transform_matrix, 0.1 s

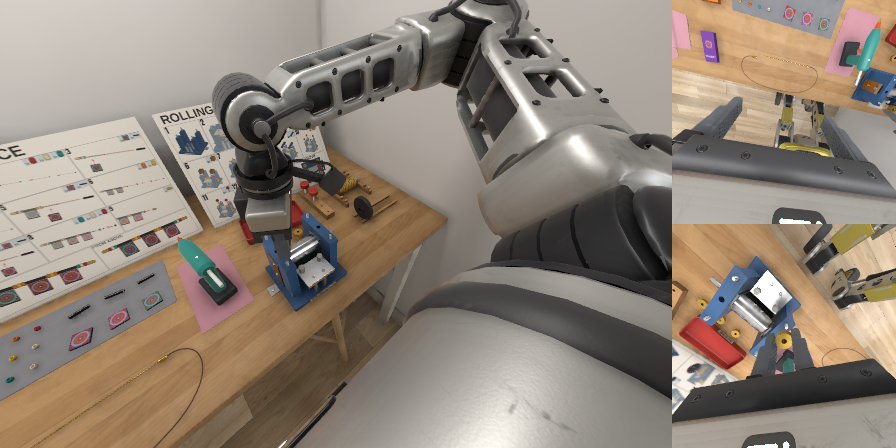R 338 -137 171, 0 0 -100, -85 53 0, 21. L 342 207 351, 0 0 -100, 0 -100 0, 110. Base. Head -40 46. Camera 102 -52 465, 53 -45 -72, -64 -77 0
right matrix: -0.527 -0.850 0.000 0.338 -0.850 0.527 0.002 -0.137 -0.002 0.001 -1.000 0.171; gripper: 0.021
left matrix: 1.000 0.001 0.001 0.342 0.001 -1.000 -0.001 0.207 0.001 0.001 -1.000 0.351; gripper: 0.110
base: 0.000 0.000 0.000
head: -0.699 0.804

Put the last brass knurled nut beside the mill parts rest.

right matrix: -0.812 -0.584 0.002 0.353 -0.584 0.812 0.001 -0.164 -0.002 -0.001 -1.000 0.189; gripper: 0.000
left matrix: 1.000 0.001 0.001 0.343 0.001 -1.000 0.000 0.207 0.001 0.000 -1.000 0.351
